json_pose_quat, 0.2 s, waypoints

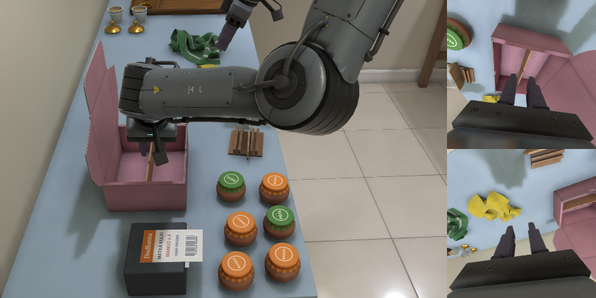R 321 -229 239, 42 2 -91, 1 100 2, 30. L 433 109 146, 17 -38 -91, 97 22 8, 25. Base. Camera 203 832 754, 8 -77 -63, -99 -11 1
{"right": {"position": [0.321, -0.229, 0.239], "rotation": [0.215, 0.007, 0.976, 0.010], "gripper": 0.030}, "left": {"position": [0.433, 0.109, 0.146], "rotation": [0.189, 0.617, 0.758, -0.098], "gripper": 0.025}, "base": [0.000, 0.000, 0.000]}

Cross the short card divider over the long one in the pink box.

{"right": {"position": [0.311, -0.215, 0.224], "rotation": [0.213, -0.095, 0.972, 0.032]}, "left": {"position": [0.407, 0.123, 0.158], "rotation": [0.218, 0.594, 0.772, -0.056]}}
